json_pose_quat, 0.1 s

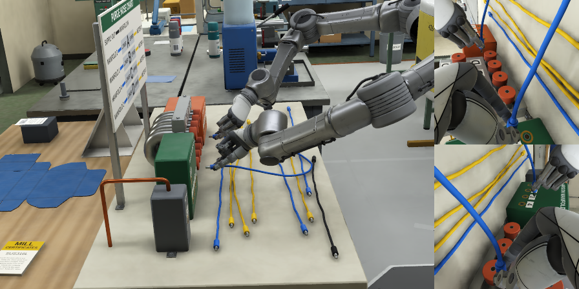R 773 -56 85, 77 -7 -64, 5 100 -5, 1, tips 17 39 135, 17 62 135, 7 49 68, -11 46 60. L 770 195 88, 78 7 -62, -5 100 4, 1, tips 16 -38 134, 17 -61 135, 7 -49 67, -11 -47 60. Base. Camera 702 1628 724, 4 -93 -37, -100 -2 -5
{"right": {"position": [0.773, -0.056, 0.085], "rotation": [0.423, 0.015, 0.905, -0.033], "gripper": 0.001, "thumb": [0.017, 0.039, 0.135], "index": [0.017, 0.062, 0.135], "middle": [0.007, 0.049, 0.068], "ring": [-0.011, 0.046, 0.060]}, "left": {"position": [0.770, 0.195, 0.088], "rotation": [0.433, -0.016, 0.901, 0.030], "gripper": 0.001, "thumb": [0.016, -0.038, 0.134], "index": [0.017, -0.061, 0.135], "middle": [0.007, -0.049, 0.067], "ring": [-0.011, -0.047, 0.060]}, "base": [0.000, 0.000, 0.000]}

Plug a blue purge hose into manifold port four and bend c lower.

{"right": {"position": [0.779, -0.032, 0.084], "rotation": [0.422, -0.004, 0.906, -0.023], "gripper": 0.000, "thumb": [0.021, 0.070, 0.121], "index": [0.024, 0.031, 0.120], "middle": [0.007, 0.049, 0.067]}, "left": {"position": [0.777, 0.194, 0.087], "rotation": [0.433, 0.006, 0.901, 0.019], "gripper": 0.000, "thumb": [0.019, -0.069, 0.121], "index": [0.023, -0.031, 0.121], "middle": [0.007, -0.049, 0.068]}}
